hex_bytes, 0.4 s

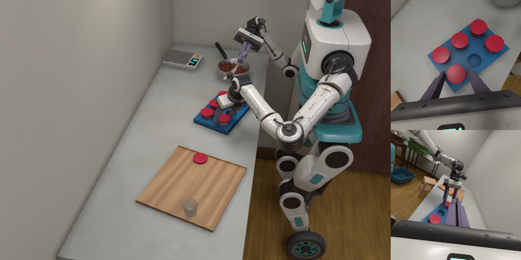R 211 867 1568, -32 24 -92, -89 -40 21, 3. L 130 1036 1369, -20 90 38, 88 0 48, 68. Base. Camera 1091, 1 63 78, 100 -1 0

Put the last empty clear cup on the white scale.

800800800800800800FFF83F7F876280080080078A800800800
